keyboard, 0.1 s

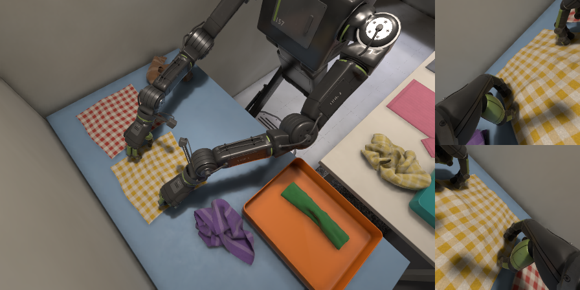R -233 815 399, -1 100 -2, -63 -2 -78, 43, tips 15 18 124, 24 76 125, 6 76 125, -10 40 65, -22 39 60. L -104 816 228, -1 100 -1, 86 1 51, 31, tips 16 -26 123, 23 -72 125, 6 -73 124, -10 -40 64, -21 -39 57. Base. Camera 830, 5 88 46, 100 -5 0

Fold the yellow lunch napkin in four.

R> x5 L> x17 thumb 0 -2 -1 index 0 2 0 middle 0 2 0 ring 0 0 -2 little 0 -1 -2
